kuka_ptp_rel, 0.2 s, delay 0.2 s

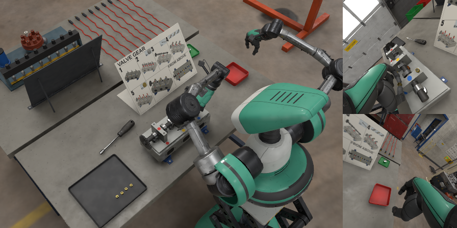R joints 125 87 -91 114 -102 86 -140, 472 -401 251, -1 0 -100, 97 -26 -1, 22, tips 15 21 124, 16 72 125, 6 44 74, -10 40 66, -21 39 60. L joints 130 -1 -113 87 114 -107 162, 430 -9 156, 1 0 -100, -6 -100 0, 1, tips 17 -35 106, 20 -57 109, 6 -45 63, -10 -42 56, -22 -41 51. Torso joints 226. Base. Camera -257 697 1404, 47 -38 -80, -65 -76 -2

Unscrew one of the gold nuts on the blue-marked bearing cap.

R: PTP_REL {A1 -0.05, A2 -0.17, A3 -0.04, A4 -0.12, A5 -0.03, A6 -0.02, A7 0.05}
L: PTP_REL {A1 1.64, A2 4.89, A3 1.69, A4 10.74, A5 -10.95, A6 5.90, A7 -14.98}
L: GRIP(9.0)
L: SET_thumb({thumb_x 0.0, thumb_y 2.2, thumb_z 0.5})
L: SET_index({index_x -1.0, index_y -5.1, index_z -0.4})
L: SET_middle({middle_x 0.0, middle_y 0.5, middle_z 3.1})
L: SET_ring({ring_x 0.3, ring_y 0.6, ring_z 2.5})
L: SET_little({little_x -0.4, little_y 0.0, little_z 2.0})
